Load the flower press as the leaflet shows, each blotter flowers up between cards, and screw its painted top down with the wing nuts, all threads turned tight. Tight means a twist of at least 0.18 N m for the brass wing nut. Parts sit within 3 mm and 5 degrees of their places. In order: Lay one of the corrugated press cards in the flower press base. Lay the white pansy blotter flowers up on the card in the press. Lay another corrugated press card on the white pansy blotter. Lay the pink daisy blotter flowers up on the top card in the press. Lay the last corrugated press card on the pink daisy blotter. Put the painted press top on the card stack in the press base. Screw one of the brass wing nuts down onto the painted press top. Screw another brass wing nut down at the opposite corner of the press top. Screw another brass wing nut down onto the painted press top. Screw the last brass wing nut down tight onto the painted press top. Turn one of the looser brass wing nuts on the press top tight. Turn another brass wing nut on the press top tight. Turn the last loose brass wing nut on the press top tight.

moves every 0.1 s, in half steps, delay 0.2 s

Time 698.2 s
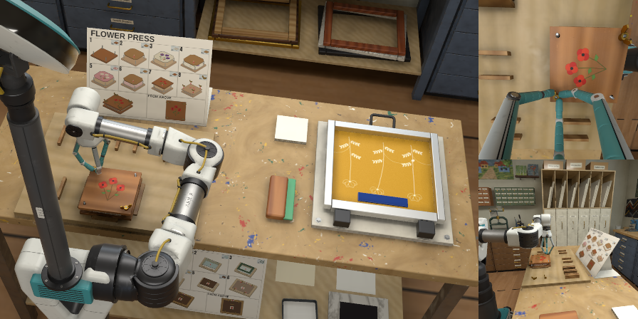C552 R413908557500600500433500426010t500486699i507504697m491508698e496849520

R489498503500652500500t500500499i502501501m497499501e489500503
R490498505500652500500i502501501
R492498506500652500500t500501500
R493498507500652500500
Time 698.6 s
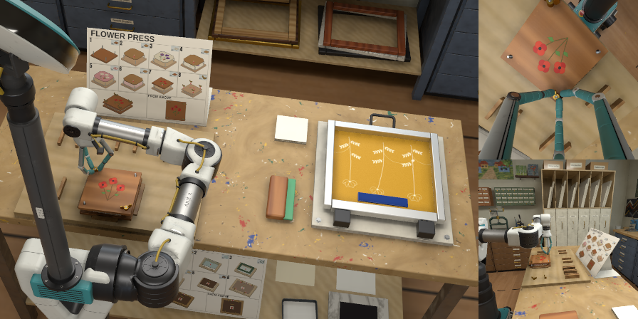C552 R411908557500600500400500503012t500485699i510506698m492508699e494849520

R495498509500650500500
R498498509500650500500e497504500
R500498508500650500500t500501500e497502500
R502498507500652500500
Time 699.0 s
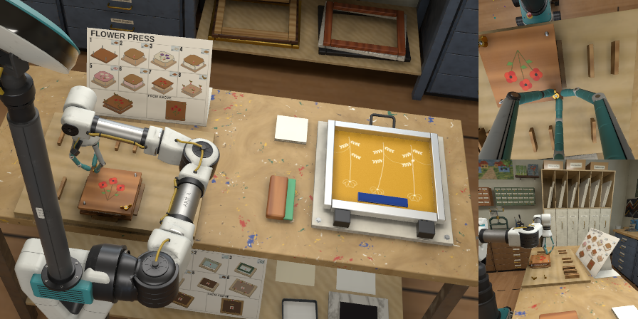C552 R410908558500600500438500578014t500485699i511506699m491507699e493850521

R505500507500652500500
R506500505500652500500e503506500
R507500504501650499500e508478500
R506498502501650499500e511470499
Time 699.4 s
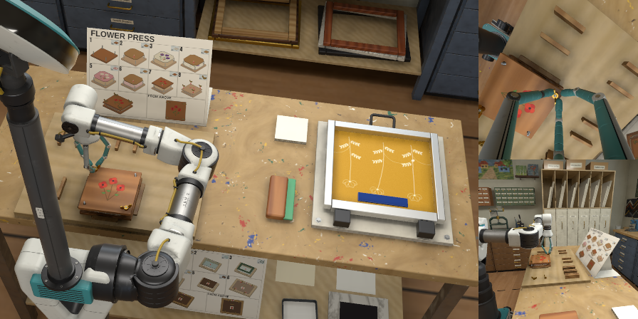C552 R410908560500600500518500598015t500484700i511506699m490507699e492851521

R507498501501652499500
R507498498500638500500
R501496499500570500500
R497490500500486500500
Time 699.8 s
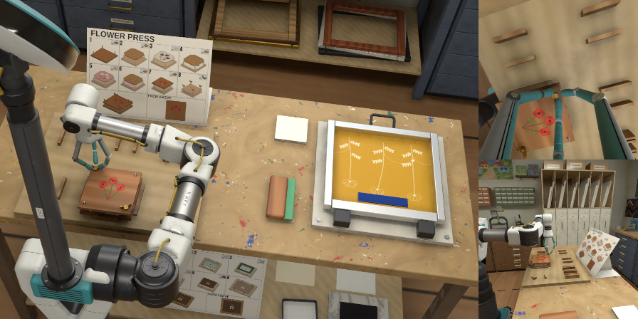C552 R412908560500600500591500541015t500484700i511506699m489507699e494848520

R492480500500414500500e497486500
R489470498500374500500e493480502
R488470495500356500500t500499500i503501500m498501500e493480502
R490476494500348500500t500499500e497488500
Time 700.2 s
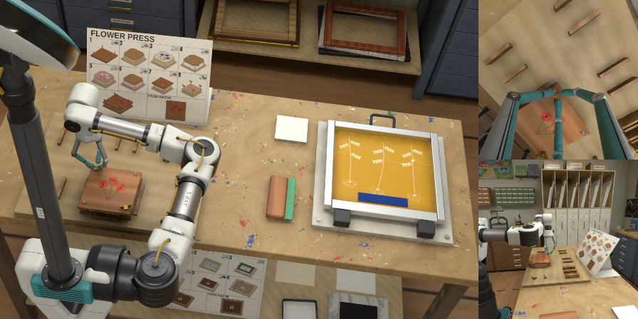C552 R412907561500600500592500538015t500485700i511506699m489507699e494847520

R495486493500346500500e504494498
R502492494500346500500
R508496497500346500500
R510498501500346500500
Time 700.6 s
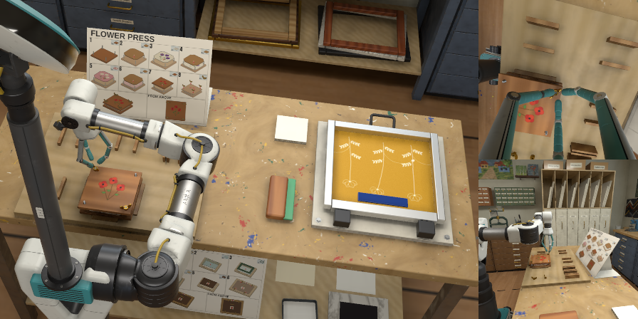C552 R411903560500600500523500597018t500484699i514507699m487508699e493844521

R503504503500346500500
R497510503500354500500e500506500
R494522500500400500500
R496530499500460500500
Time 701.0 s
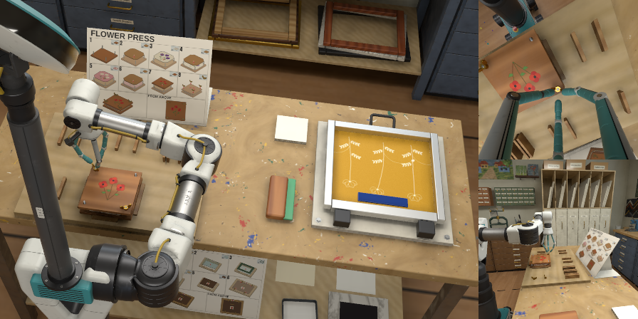C552 R413903560499600500449499586018t500484699i514507699m487508699e494845520

R500526497500534500500
R505516497501590499500
R507504495501624499500
R505500494500638500500e507502498
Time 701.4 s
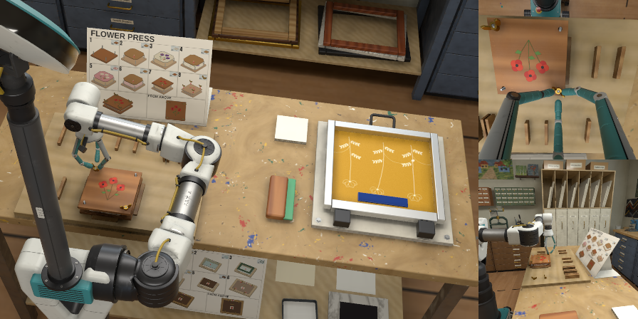C552 R412907560499600500422499563018t500484699i514507699m487508699e494847520

R504500493500642500500i498501500
R502500491500642500500
R501498490500644500500
R499498489500644500500i497501500
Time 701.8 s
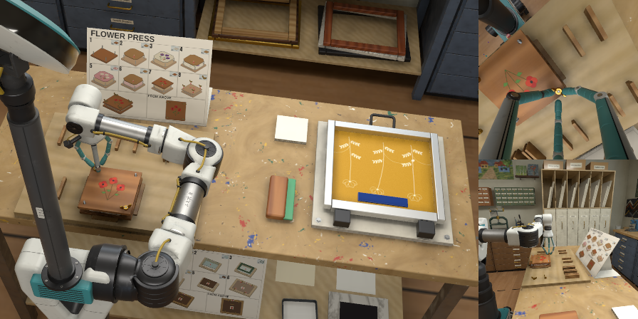C552 R414908560500600500484500599019t500484699i515507699m487508699e496848520

R497498489500644500500e503502500
R497498489500644500500i496501500
R494498489500644500500
R492498491500636500500
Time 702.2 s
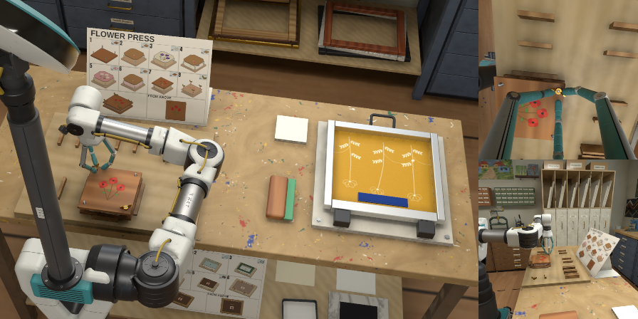C552 R414908558500600500561500579019t500484699i515508700m487508699e496849520

R493498493500598500500
R496498496500554500500
Ri497501499
hold
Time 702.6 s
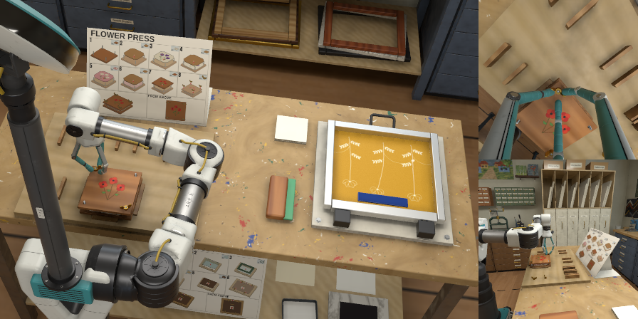C552 R413908557500600500599500516019t500484700i514508700m487508699e496850520

Ri497501499
Rt500501500
R499490499
R499474499
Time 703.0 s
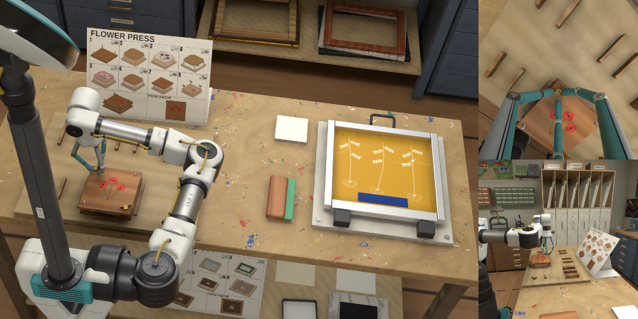C552 R413908557500600500600500507019t500484700i514508700m487508699e496850520

R501460496e503466500
R505456494e510448498
R515464489500488500500i500499500e521448495
R527478484500466500500i502499500e533468490
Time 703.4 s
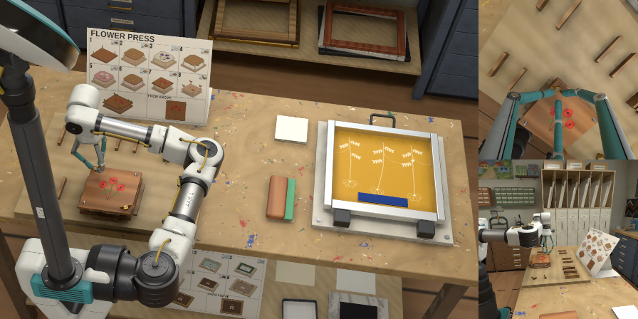C552 R413904557500600500600500507017t500485700i511509699m487508699e496848520

R540488479500432500500
R551494473500398500500
R559496467500374500500
R567498464500362500500
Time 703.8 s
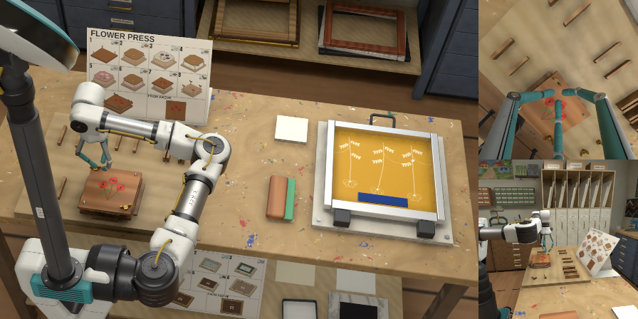C552 R418901555500600500595500530018t500485700i513508699m487508699e501842518

R574498462500358500500
R578498460499356499500
R580498459500356497500e578508457
R581498457500356497500e579506453
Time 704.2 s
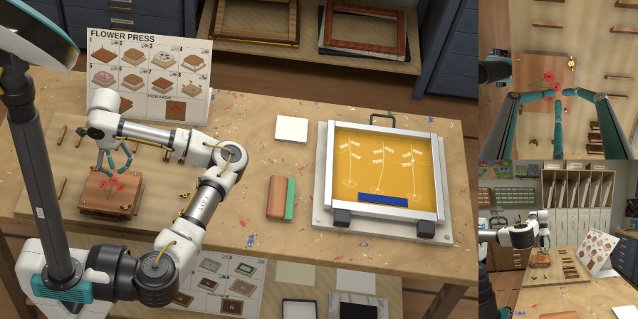C552 R430901549499600501547500588018t500485700i513508699m487508699e512844514

R582500456499356499500e578508449
R582498456499356499500e576512445
R581498457499354499500e577512440
R581498457500354500500
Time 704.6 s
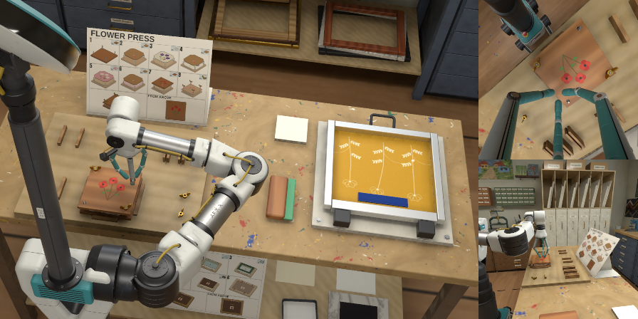C552 R446901541499600500458499591018t500485700i513508699m487508699e528846504

R581500457500354500500t500494500i505503500m495503500
R580504459499356499500t500493500i506503500m494503500
R578510457500356497500m495503500
R576516460500356497500
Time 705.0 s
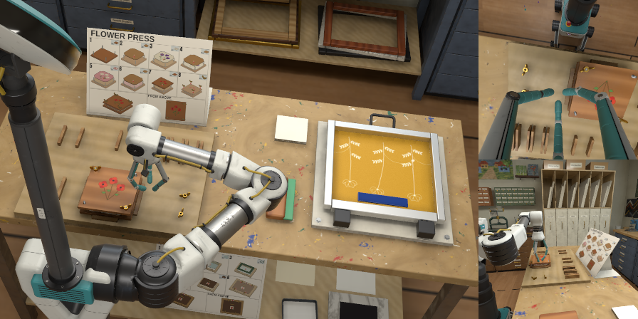C552 R458901535499600500408499540025t500481700i516510699m484509699e537847496

R571522462501368499500
R567530464499388499500e552514426
R560536465499422499500
R554538470499456499500
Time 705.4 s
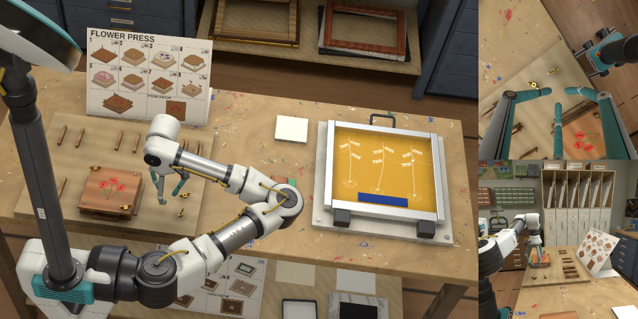C552 R471904529499600500407499463032t500478700i519511699m481511699e547850485

R538534478
R522520487500494500500
R508508494
hold
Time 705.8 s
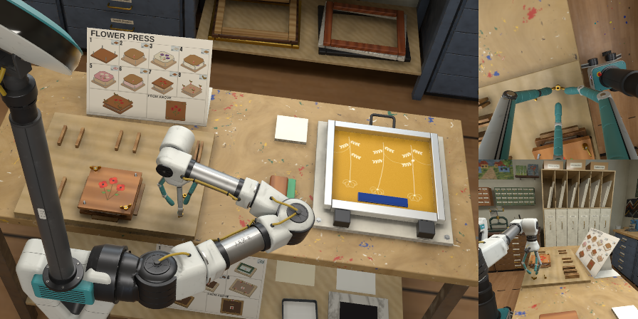C552 R480911524499600499420499440032t500478700i519511699m481511699e554853474

hold
hold
R497498497501500499500
R496500499
R496518499
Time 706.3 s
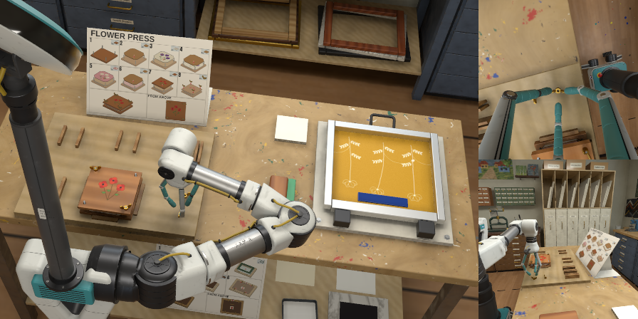C552 R480911524500600500420499440032t500478700i519511699m481511699e554853473

R496536499
R496546499
R497542497t500503500i498499500m502499500
R497528497t500505500i496498500m504498500
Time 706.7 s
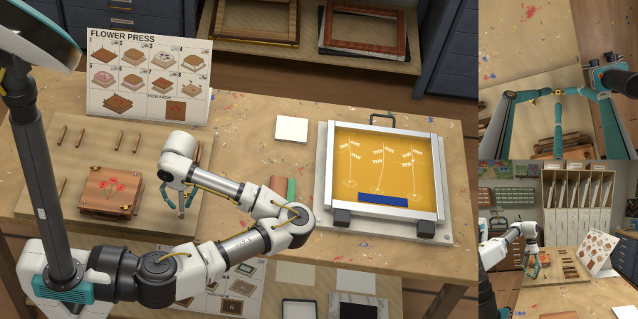C552 R480915524500600500420500440032t500478700i519511699m481511699e554854473

Rt500505500m504498500
Rt500505500i496498500m504498500
Rt500505500i497498500m504497500
Rt500505500i497498500m504497500
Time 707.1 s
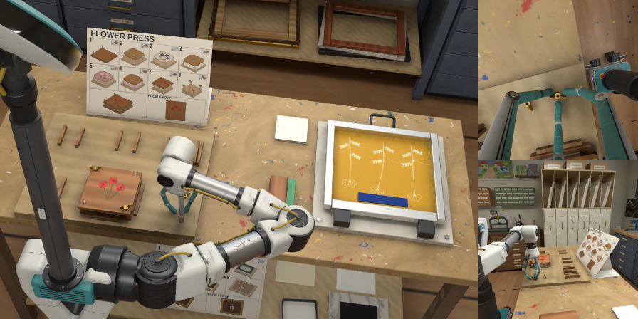C552 R480919524500600500420500440023t500483700i515509699m484509699e554857472

Rt500505500i497498500m504498500
Rt500505500i497498500m504498500
Rt500500499i496498500m500499500
Rt500499500i496498500
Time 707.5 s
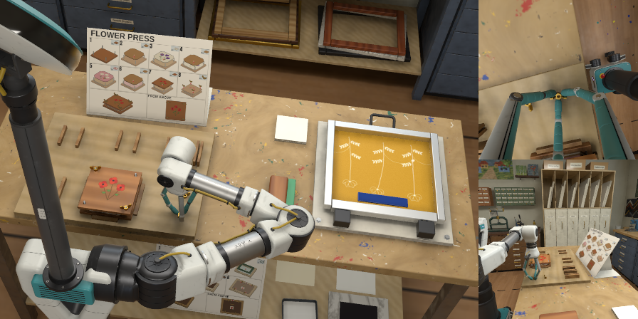C552 R480919524500600500420500440013t500489700i512507699m488507700e554857472

Rt500505498i496498498m506497498
Rt500510497i492496496m510495496
hold
Rt500506499i491495497m510494497
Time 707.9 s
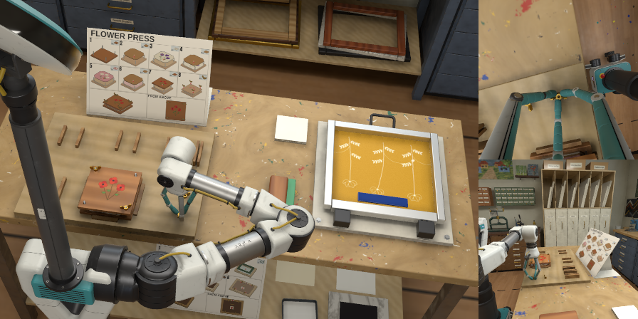C552 R480919524500600500420500440010t500491699i510506699m489506700e554857472

hold
Rt500506498m509495497
Ri492496497
hold
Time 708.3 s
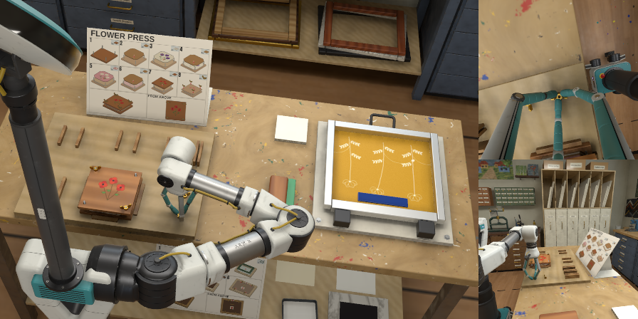C552 R480919524500600500420500440009t500491700i510506699m489506700e554857472

hold
R499474499
R496446499
R490414499
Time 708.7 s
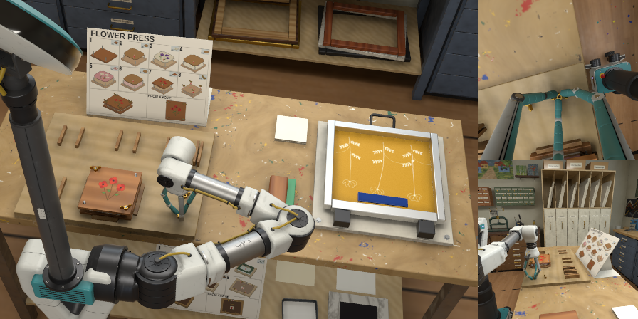C552 R480919524500600500420500440009t500492699i510506699m490506700e554857472

R476398497500496500500
R442408499500476500500e472458553
R408432501500450500500e453462576
R378462501499414499500e439460593
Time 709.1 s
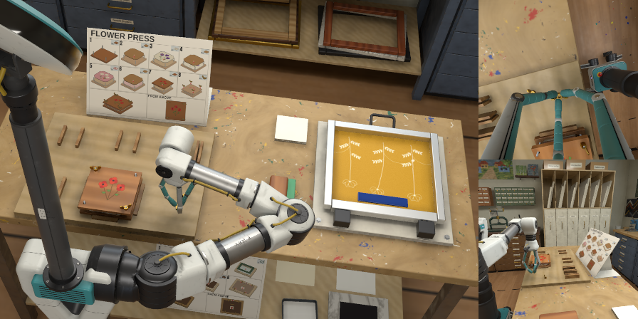C552 R478906524500600500421500439009t500492699i511506699m490506700e553852475

R365480501499386499500e422470599
R361490499500368500500e415478596
R360496498500360500500i491496497m510496496e409470590
R361498499501358501500e404478583
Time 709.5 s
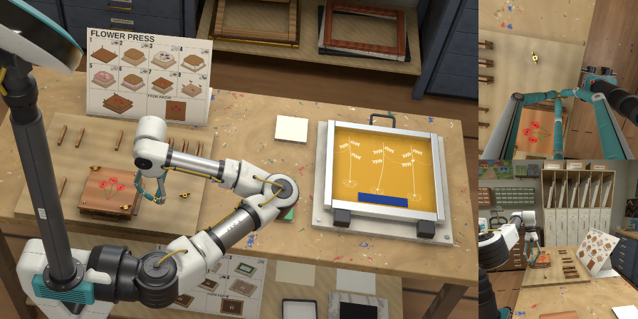C552 R459900525500600500460500409009t500492699i510506699m490506700e543846490

R361496499501358501500e397488580
R361496499500356503500e388502574
R361496499499356501500
R368496500500356503500
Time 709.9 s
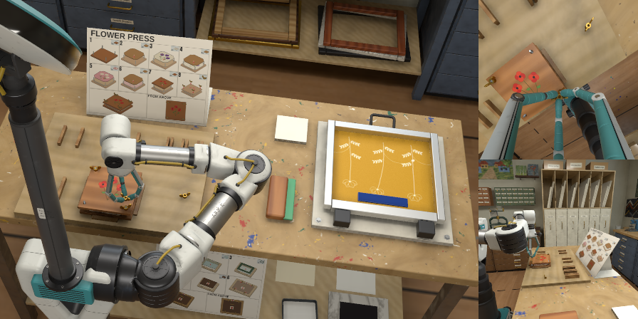C552 R436900525500600500539500408009t500492699i511506699m490507699e526842505

R380498500501360501500
R402498499501380501500i491497497
R423498499501406501500
R453498498501442501500
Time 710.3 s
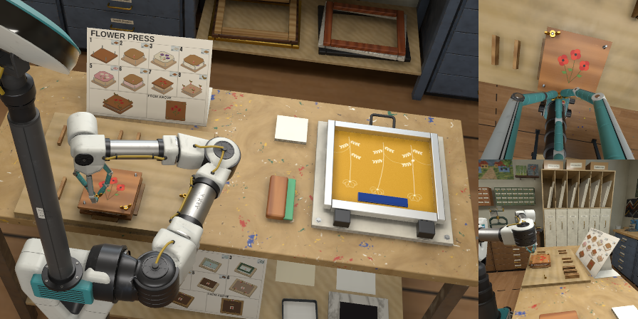C552 R415899526500600500593500465009t500492699i511506699m490507699e506843516

R476498497501470501500
R491498498
hold
hold
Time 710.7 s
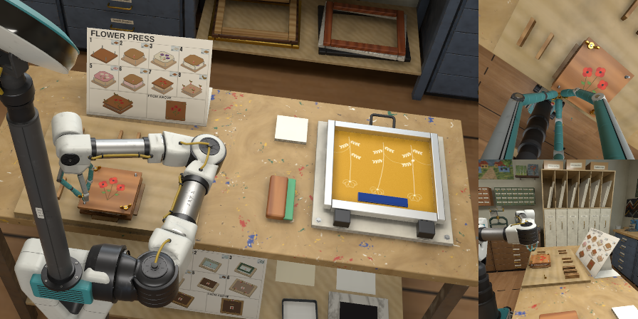C552 R407899526500600500600500497009t500492699i510507699m490507699e497844520

hold
R495504503
R493512507
R492522509
R493528507
R495528503
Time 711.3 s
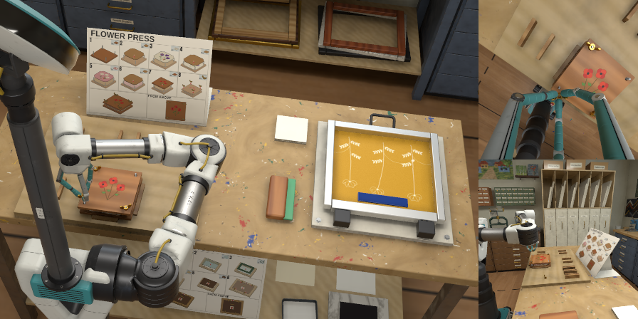C552 R407900526500600500600500498009t500492699i510507699m490507699e497845520

R496524502
R497520500
R499516499
R497514497
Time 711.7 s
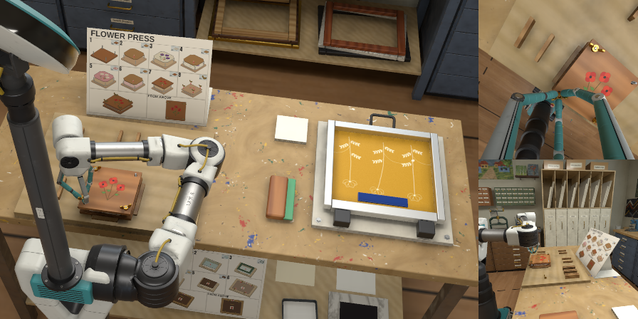C552 R406905527500600500600500498009t500492699i510507699m490507699e496848520

R497512497t501505499i491498497
R497510497
R497508497
R499504499
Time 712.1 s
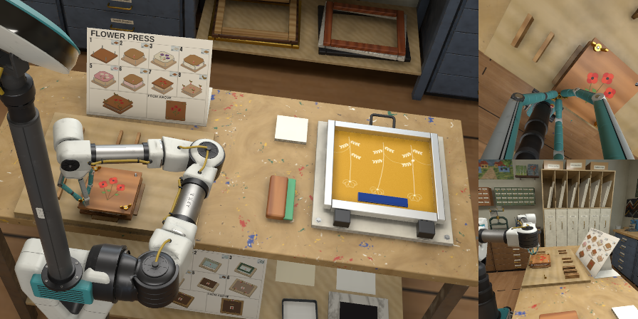C552 R406908527500600500600500498009t500492699i510507699m490507699e497849520

hold
hold
Rt501504499i492498498m509496497
Rt501503499i494498498m508497498
R499498499499500499500t500501499i497499499m504498499
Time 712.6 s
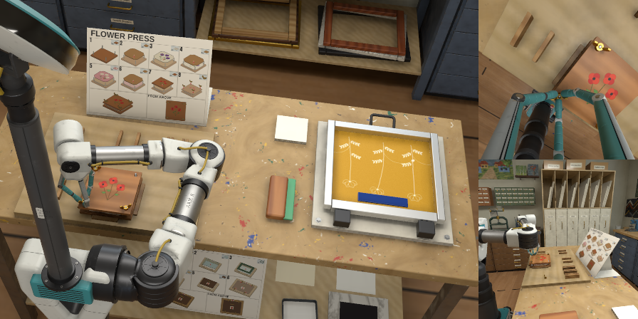C552 R406909527500600500600500498010t500492700i510507699m489507700e497850520

Rt500501500i499500500m501500500
R496496499t500499500i501501500m499500500
R490494496t500499500i501501500m499501500
R489494498500526500500t500498500i502502500m498501500
R490494502500570500500t500497500i502502500
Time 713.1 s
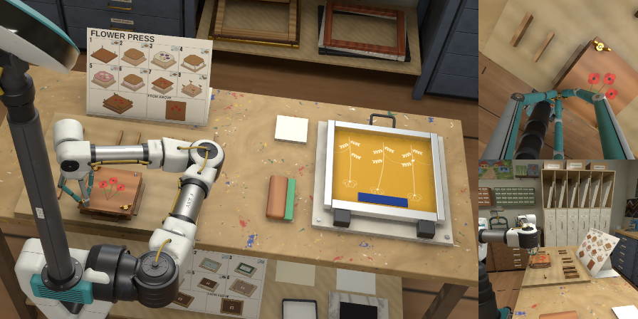C552 R406909527500600499600500498012t500491700i512508700m488508700e496850520

R496496504500610500500t500497500i502501500e503492500
R500498506500634500500
R503498505501642499500t500497500m501500500
R506498505501646499500
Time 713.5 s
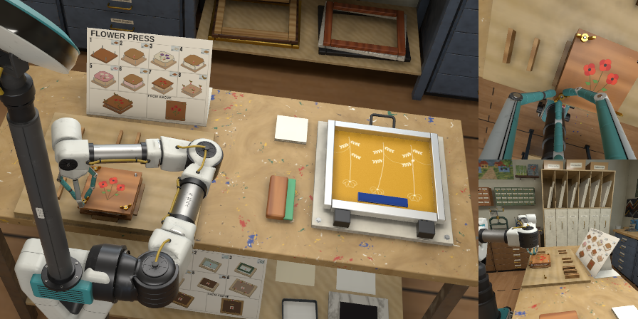C552 R405908528499600499587500450018t500487700i515508700m486509700e496849520

R507498504501646499500m501498499
R507500501500646500500
R507498498500646500500i499502500
R508498497500648500500i498503499m502498499e511494497
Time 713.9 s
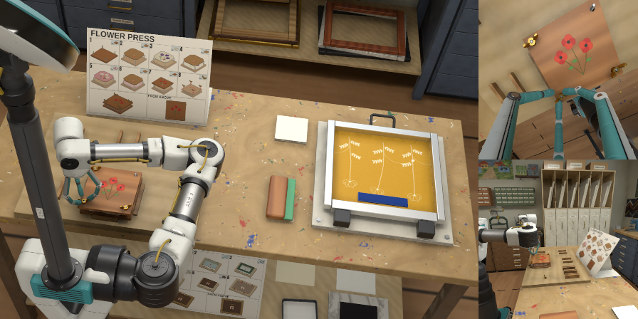C552 R406908529500600500532500405020t500485700i515508700m486510700e497848520

R507498495500648500500m502498499e511492497
R505498494500648500500
R504498493500646500500m502497499
R504498490500646500500
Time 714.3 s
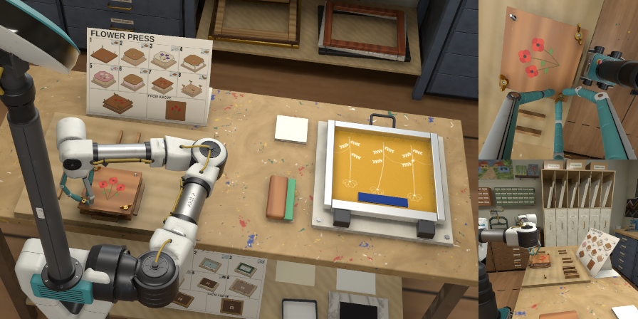C552 R408908529500600500451500413020t500485700i515509699m486509700e498848519

R502498489500646500500
R499498489500646500500
R497498489500646500500m503498499
R495498490500648500500e500492500
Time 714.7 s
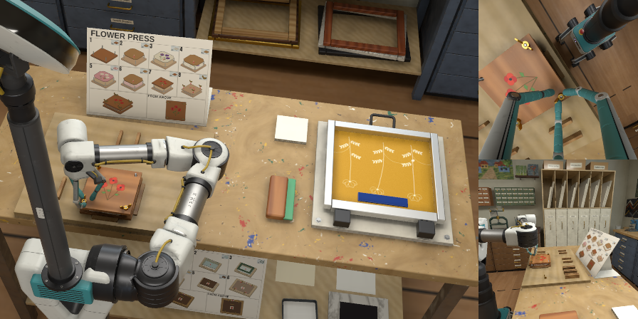C552 R409908527500600501402500478020t500485700i514510699m486508700e499847519

R494498489500648500500i498501501e500490500
R492498491500648500500e500490500
R491498492499646501500
R490498494500646500500
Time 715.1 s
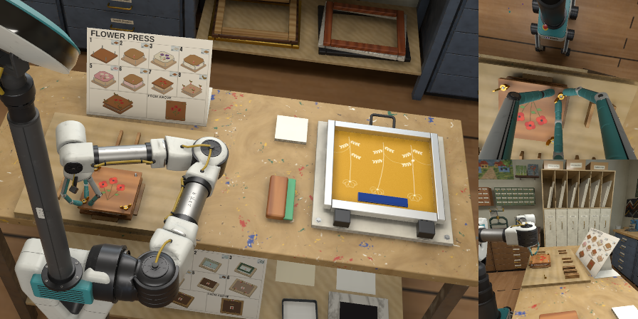C552 R409908526500600501418500558020t500485700i514509700m487508699e499846519

R488498495500646500500
R487498496500646500500i498501499m503498499
R487498499500646500500
R489498501500648500500i499501499
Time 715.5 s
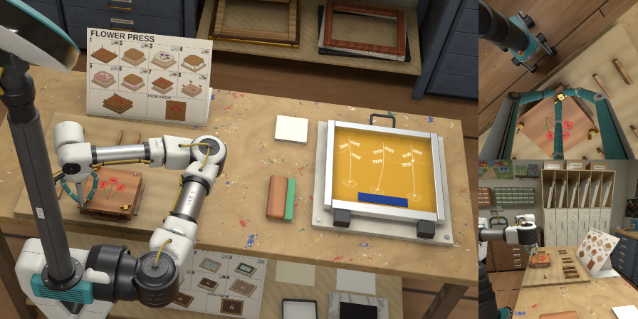C552 R407908525500600500488500599019t500485700i514509700m486509699e498845519

R490498502500648500500e499490501
R490498505500646500500
R493498505500622500500i499501500
R493498502500578500500
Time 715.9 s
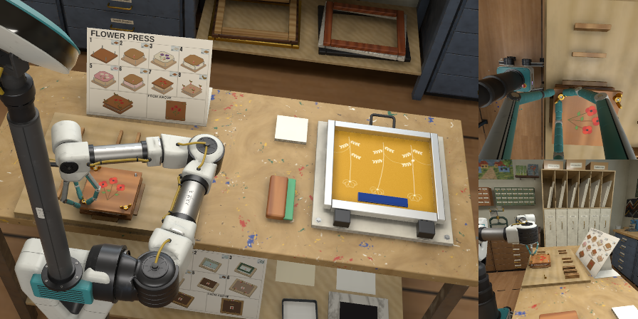C552 R406908526500600500566500575020t500485700i514509699m487509699e496844520

Rm504497499
hold
Ri499500500
R499498499m503496499
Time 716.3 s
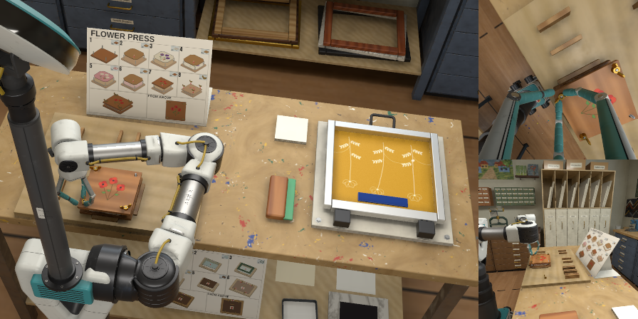C552 R405908526500600499592500540020t500485700i514510699m487509700e496843520

hold
R499496499500490500500
R498494496500458500500
R501488493500422500500
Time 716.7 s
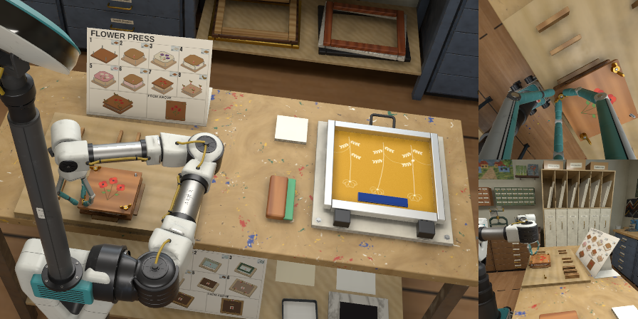C552 R405908526500600499592500540019t500485700i514509699m487508700e496843520

R502478491500390500500
R504472493500370500500i500499500m502498499
R505472494500362500500i500498500m500500499
R507478495500358500500m498502501
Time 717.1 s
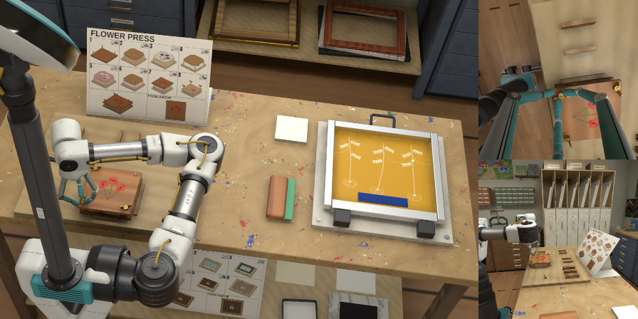C552 R406906526500600499566500575017t500485700i513510699m489506699e496843520

R507486498500356500500m497502501
R506494500500356500500m498502501e508506497
R503498503500356500500
R502498504500356500500
